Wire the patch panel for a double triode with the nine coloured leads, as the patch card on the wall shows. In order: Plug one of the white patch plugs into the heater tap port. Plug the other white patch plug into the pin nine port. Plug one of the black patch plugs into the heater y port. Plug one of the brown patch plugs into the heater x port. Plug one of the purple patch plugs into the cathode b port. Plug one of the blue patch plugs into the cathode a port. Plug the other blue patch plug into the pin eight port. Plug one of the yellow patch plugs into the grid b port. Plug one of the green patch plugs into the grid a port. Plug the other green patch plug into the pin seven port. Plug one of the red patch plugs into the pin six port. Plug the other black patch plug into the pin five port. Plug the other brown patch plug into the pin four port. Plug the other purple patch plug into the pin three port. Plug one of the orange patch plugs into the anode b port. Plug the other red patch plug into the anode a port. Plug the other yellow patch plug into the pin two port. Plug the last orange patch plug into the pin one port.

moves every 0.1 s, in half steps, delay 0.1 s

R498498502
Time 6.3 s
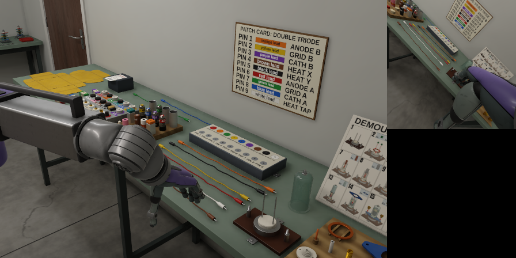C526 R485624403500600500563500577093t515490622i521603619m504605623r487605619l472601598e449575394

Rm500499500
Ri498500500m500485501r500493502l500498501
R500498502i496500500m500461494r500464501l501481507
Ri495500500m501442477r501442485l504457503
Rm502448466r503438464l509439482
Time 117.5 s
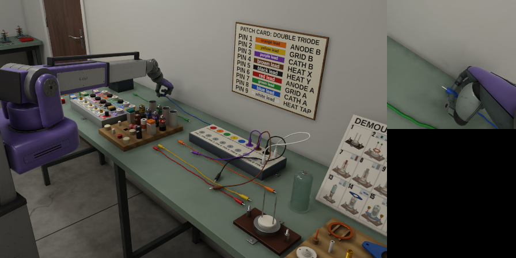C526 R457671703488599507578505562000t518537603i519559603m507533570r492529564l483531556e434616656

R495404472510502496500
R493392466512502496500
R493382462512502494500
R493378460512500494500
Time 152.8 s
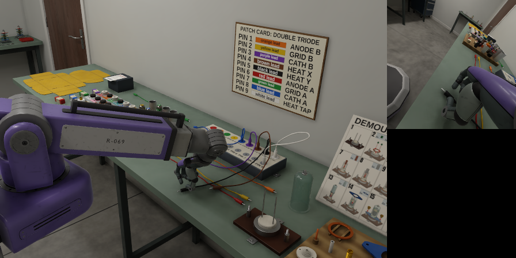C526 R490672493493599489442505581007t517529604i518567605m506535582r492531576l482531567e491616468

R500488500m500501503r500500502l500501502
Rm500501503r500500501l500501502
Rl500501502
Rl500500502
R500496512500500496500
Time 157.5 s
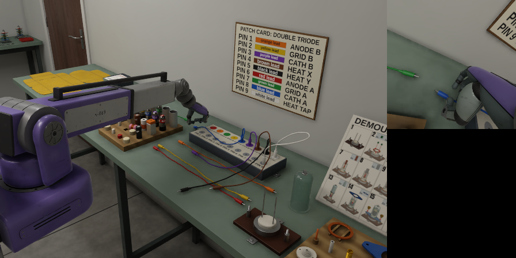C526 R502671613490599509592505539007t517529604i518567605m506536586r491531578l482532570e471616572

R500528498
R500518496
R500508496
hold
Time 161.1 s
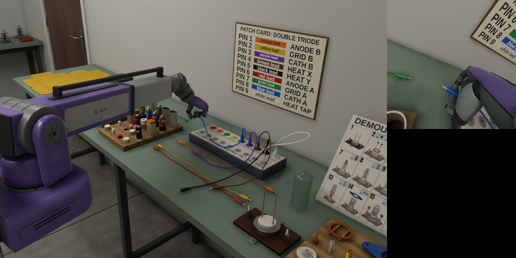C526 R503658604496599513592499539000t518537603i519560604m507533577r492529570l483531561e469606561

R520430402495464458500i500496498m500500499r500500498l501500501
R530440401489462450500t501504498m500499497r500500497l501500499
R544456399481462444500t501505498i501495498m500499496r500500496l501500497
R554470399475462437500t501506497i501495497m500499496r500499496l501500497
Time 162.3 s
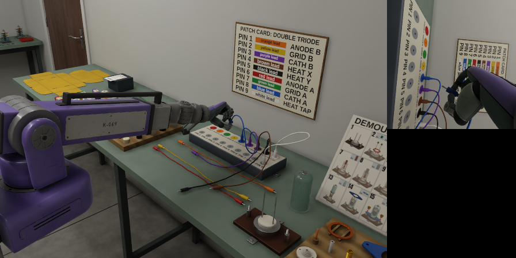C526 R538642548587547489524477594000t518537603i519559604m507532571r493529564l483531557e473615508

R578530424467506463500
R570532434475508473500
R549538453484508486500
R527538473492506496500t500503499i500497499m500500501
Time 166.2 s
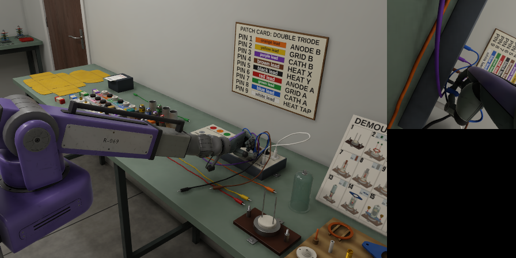C526 R558661529593527476525497597000t517537603i519559604m507533572r492529565l483531558e488635499

R500492500m500500499
R500476498m500500499l500501500
R498454496t501507497i501494497r499500498
R494432492t501504498i501496498
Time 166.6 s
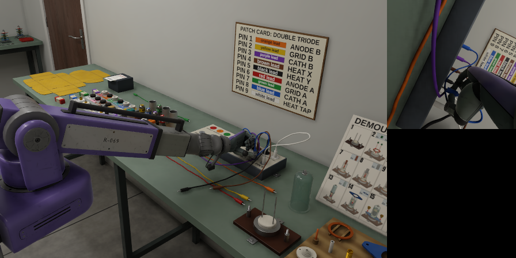C526 R558659529593527476525497597000t517537603i519559604m507533570r492529565l483531557e487633499

R488420486i501497498m500500501r500500499l501500501
R480414480t501504498m500500502l501500502
R477416473500500500500i501496498m500500503r500500501
R471418469t501505498i501495497m500500501r499500500
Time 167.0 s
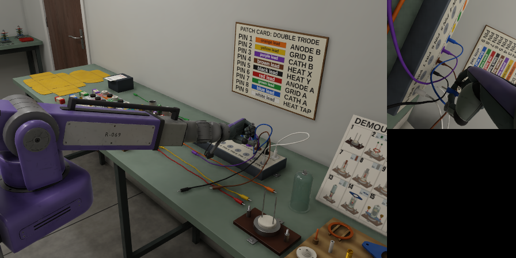C526 R556645527593527476525497597000t517537603i519559604m507532571r492529564l482531557e485621496

R469422465t501506498i501494497m500500499r499500499l501500500
R467424463t500505498i500495497
R469426465t500504498i500496498r500500498
R480450478t501504498r500500499l501500501
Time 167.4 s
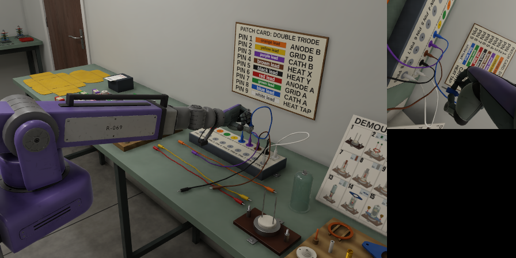C526 R550629520593527477525497597000t517537604i519559604m507532571r492529565l482531558e478607490

R492478490m500500501
Rm500500502l501500502
Rr499500500
Rm500500502l501500502
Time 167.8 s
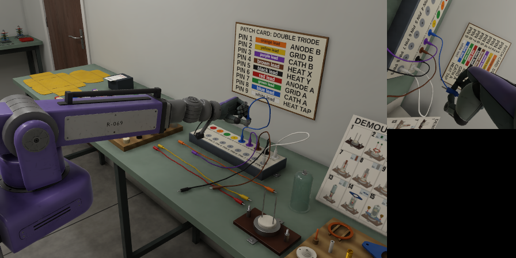C526 R548623517593527477525497597000t517537604i519559604m507532572r492529565l483531558e475602487

hold
R500498498
R500500500
R496510516500502500500
R491522534500506498500
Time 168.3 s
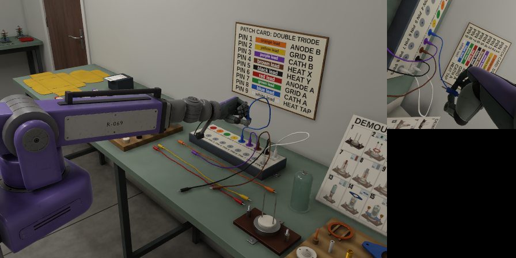C526 R548623517593527476525497597000t517537604i519559604m507532573r492529566l482531559e475602487

R487534556498512496500
R484542568498516494500
R482550572498520494500
R484554570498522492500t501505498i501495498m500500499
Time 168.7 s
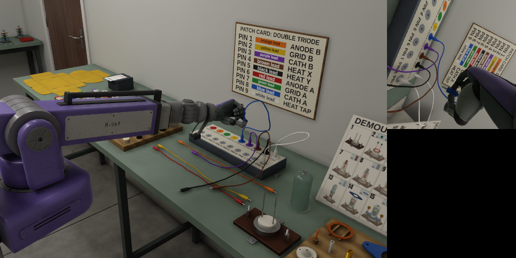C526 R545629527592525470532497595000t517537604i519559604m507532573r492529566l482531559e473608499

R489560566496520492500t501506497i501494497m500500498r500500498l501500500
R495566556496518494500t500507497m500500497l501500499
R505574536498516496500t501508496i502493496r500500497
R516576514500510498500t501509496i502492496
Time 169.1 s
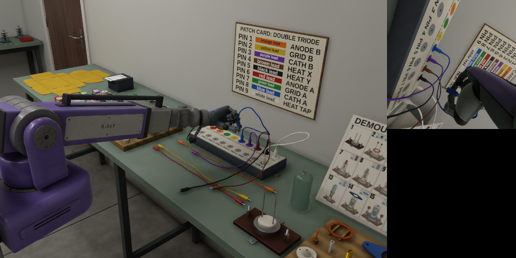C526 R543641540588519456545497589000t517537604i519559604m507532572r492529565l482531558e472621518

R532566485500506498500
R545548461
R553526445t501507496i500493496m500500499l501500500
R551512441t501504498i499496498
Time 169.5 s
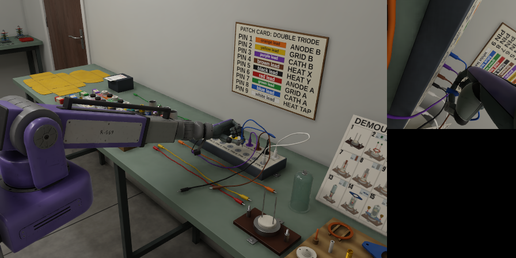C526 R549655539586517451550496586000t517538604i520559604m507532571r492529564l482531557e477634521

R541502451m500500501r500500499l501500501
R529498463m500500502r500501500l501500502
R514496480t501504498m500500503r500501501l501500503
R504498490
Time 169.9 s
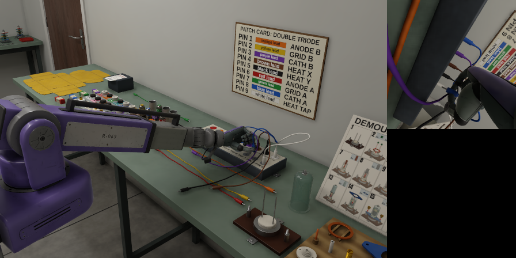C526 R557656529586517451550496587000t517537604i519559604m507532571r492529564l483530557e484635513

hold
hold
hold
hold
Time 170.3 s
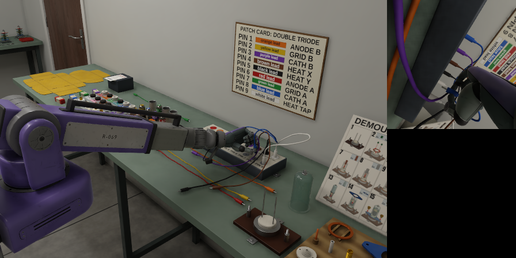C526 R558656528586517451550496587000t517537604i519559604m507532573r492530566l483530559e485635512

R500502498504500506500
R502508498506500512500
R500512498506500510500
R500514500
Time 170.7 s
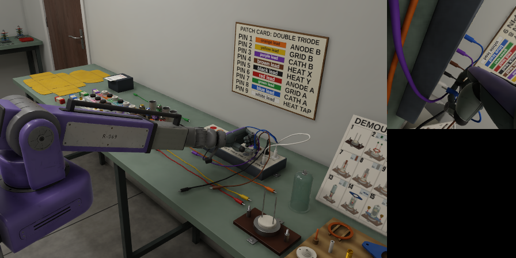C526 R558657528585522452550497587000t517537604i519559604m507532573r492530566l483530559e485634512

R498512500
R500508498
R500504498
R500504498
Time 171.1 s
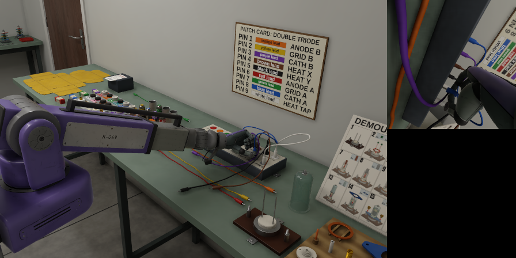C526 R558660528585524452550497587000t517537604i519559604m507532573r492530566l483530559e486636512

hold
hold
hold
hold
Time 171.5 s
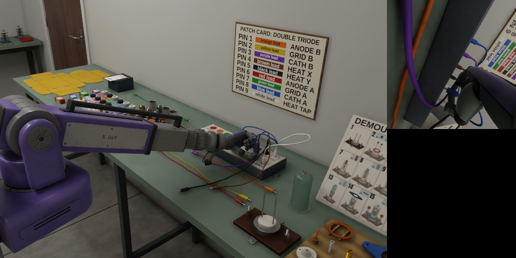C526 R558661528585524452550497587000t517537604i519559604m507532573r492530566l483530559e486636512

Rt501507497i501494496m499501502r499500500l501501502
R500500498t502511495i502490494m499501501r499500499l501501501
Rt502511494m500500499r499500498l501500500
R500502498t502511494i502490494m500500497r500499497l501500498
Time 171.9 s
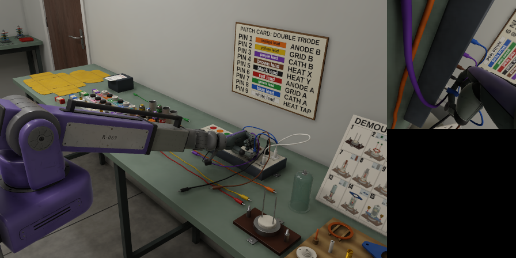C526 R558661528585524452550497587000t517538604i519559604m507533574r492530566l483531559e486636512

R500504500
R500506500500500502500t502512494i502489493m500500498
R500508498t503514492i503487491
R502508498t503516491i503485490
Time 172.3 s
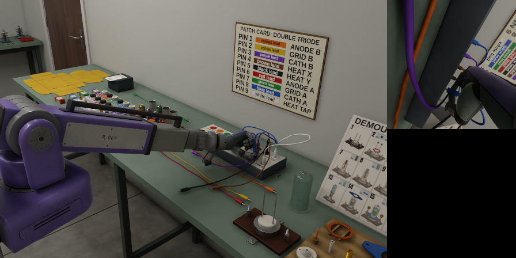C526 R558661529584524452550497587000t516538603i519559604m507533571r492529564l483531557e486637512

R502510498t504518489i504483488
R500508498502500502500t504519487i504482486
Rt505521485i504480484
Rm500500499r500500498
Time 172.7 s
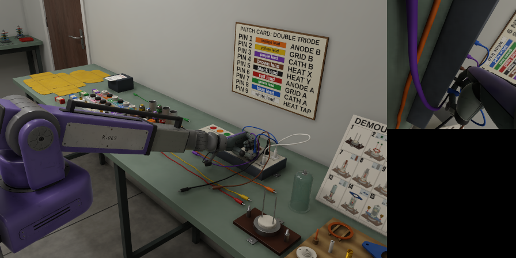C526 R558662528584525452550496586000t515539603i519558604m507533570r492529564l483531557e486637512

hold
hold
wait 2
R500500498
R500498498r499500499l500501500
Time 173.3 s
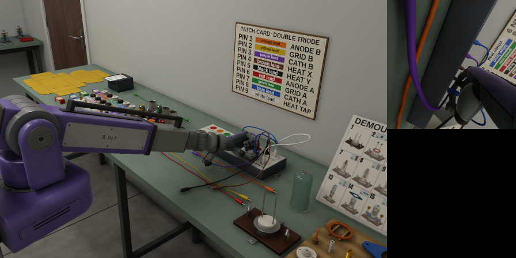C526 R558662528584526452550496586000t515539603i519559604m507533570r493529564l483531557e486637512

Rt504515490i503485489m500500504r499500503l500500502
Rt502503499i500495497m500501511r499499506l500500505
Rt501495501i499503501m500502510r500501508l500501509
Rt501493502i499505501m499504513r500501507l500501507
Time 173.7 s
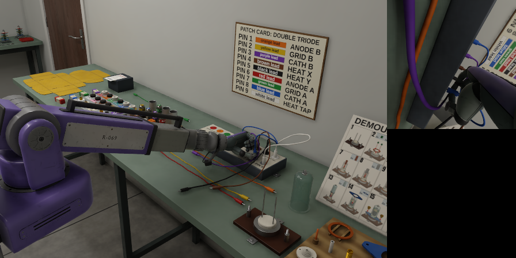C526 R558662528584526452550497587000t516538604i519559604m507533576r492528568l482531560e486637511

Ri499505501
R500498498t501496500m499501505r500501503l500501502
Rt501500499i500501500m500501502r500501503l500501502
Ri500499500l500501502
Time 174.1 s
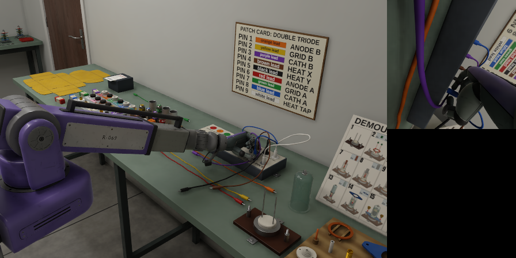C526 R558662528584526452550497587004t517531605i518564605m506536586r492530574l482532566e486637511

R498498500498500504500t500501500r499501504l500501505
R498496500496498508500
R498496502
R498496502
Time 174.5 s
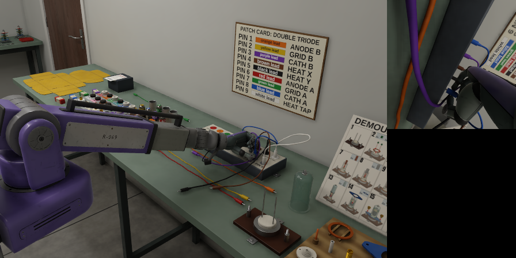C526 R558662528584527452550500587003t518532604i518563605m506536587r491531578l482533570e486635512

Rr500500499
Rl501500500
Rt500501500i500498500
Rt500505500i501495499
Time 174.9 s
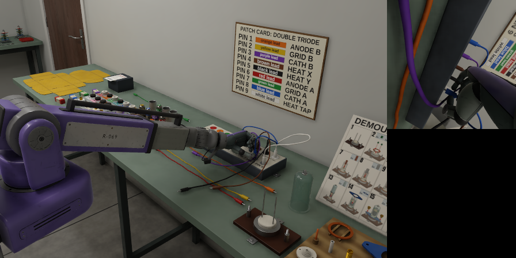C526 R558662529584528453549500587002t517532604i518563605m506536587r491531578l482533570e486635512

hold
Rt500503500i501495499
Rt500499499i500499499
Rt501507495i501491495m500499498r500499497l501499499
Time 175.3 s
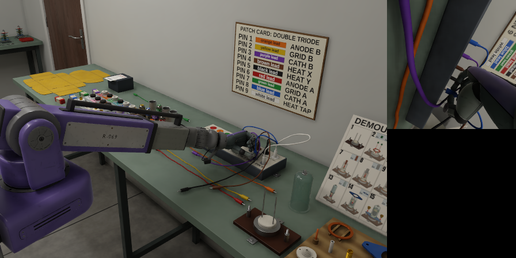C526 R558662529584528453549500587000t517535605i519559605m506536587r491531578l482533570e486635512

Rt502517489i503484488m500498496r500499496l501499496
Rt503522485i505480484m500498496
Rt503522486m500498496r500499496l502499496
Ri504481485m500498496r500499496l502500496
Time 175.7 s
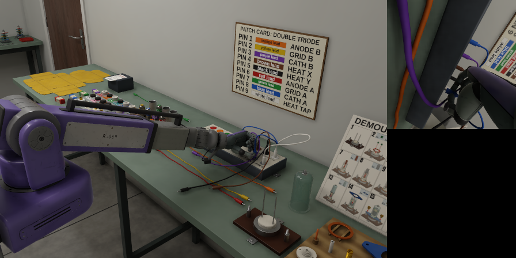C526 R558662529584528453549500587000t518537603i519557603m506535583r491530575l482532566e486635512

Rm500499496r500499496
Rt503521485m500499496r500499496l501499496
Rt503522484m500499496r500499496l500499496
Ri504480484m500499496r500499496
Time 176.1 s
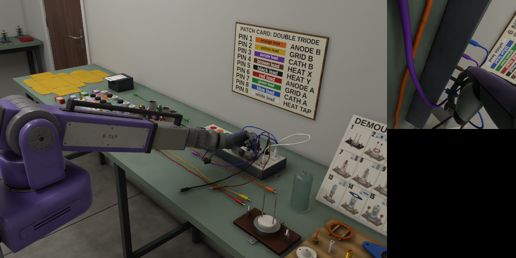C526 R558662529584528453549500587000t517537604i519557603m507533578r491529571l484531561e486635512

Rm500499496r500499496l500500497
Rm500499496r500500496
Rt505526478i506476478m500500496r500500496
Rt505527476i506475476
R500500498t505528476m500500497r500500497l500501500
R500504498m500500498r500500497
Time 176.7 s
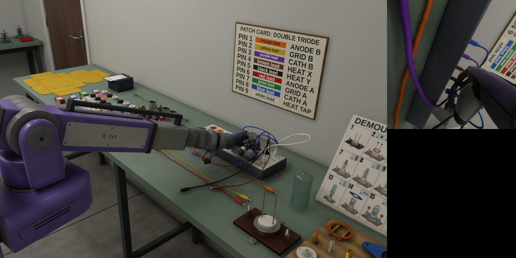C526 R558662529584528453549500587000t517538604i519557603m507532572r492528566l483530557e486635512

R500506498
R500510498
R502512496
R502512496
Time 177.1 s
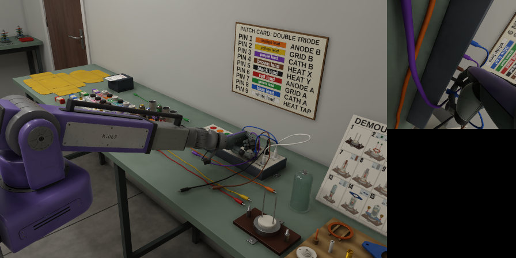C526 R557662529584528453549500587000t516539604i519557603m507532570r492528565l483531557e486635512

R502514496
R502516498
hold
R502510498
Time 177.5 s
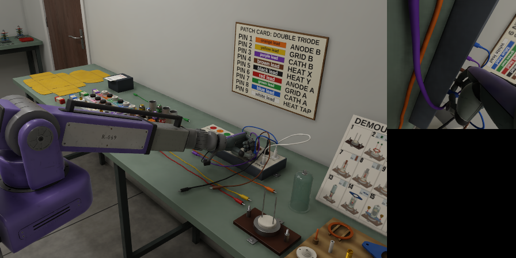C526 R557664529584528453549500587000t515539604i519557603m507532570r492528565l483531557e486637512

hold
hold
R504504498t507527477i506475477
R504502498t506521483i505480484m500500503r500501502l500500502
R502500498t503507494i501494496m500502511r500500505l500500507
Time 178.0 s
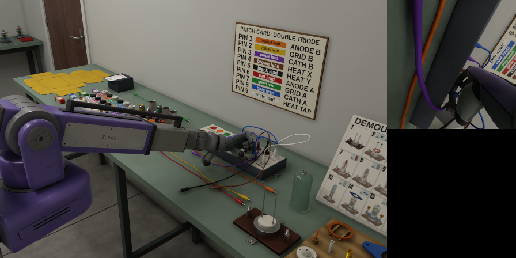C526 R557664529584528453549500587000t515539604i519557603m507532570r492528565l483531557e486637512

Rt502494500i498508502m500502510r500501509l500500511
Rt502490500i498511503m500504513l500501511
Rt501489501i498511503
R502500498t501493500i499506501m500501505r500501503l500501505
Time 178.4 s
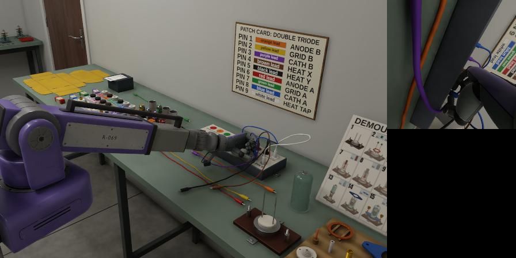C526 R557664529584528453549500587003t517532604i518564605m507535583r492529574l482531567e486637512

R498496498t501499500i500501500m499501502l500501502
R490480504r499501502l500501502
R476462511502500500500
R449448523512498506500i500499500
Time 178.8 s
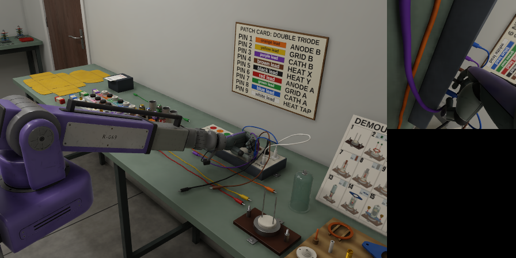C526 R556662530584528453549500587008t518528604i518567605m506536586r491531577l482532570e485636512

R421442530526498513500
R399452536539500523500
R389470536549502533500
R385484537557508541500
